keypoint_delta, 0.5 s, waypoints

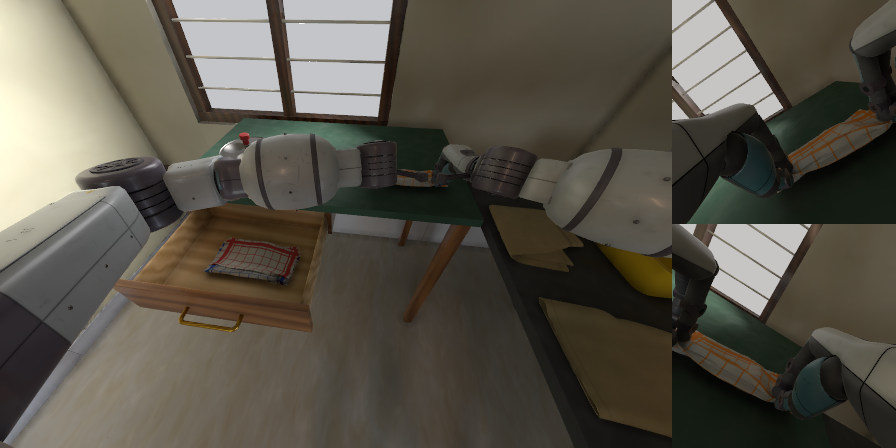R 311 393 568, 1 91 41, 11 -41 91, 0, tips 21 51 154, 32 62 155, 6 63 154. L 134 392 588, 9 91 41, -11 41 -90, 0, tips 20 -48 154, 27 -66 156, 5 -61 154. Base. Head 7 46. Camera 1237, 0 72 70, 100 0 0

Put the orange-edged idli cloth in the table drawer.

R499509491500503492500504492t503523491i497485493m500494497 L499510491500502492500504493t504477491i502519493m501506497 B500500500
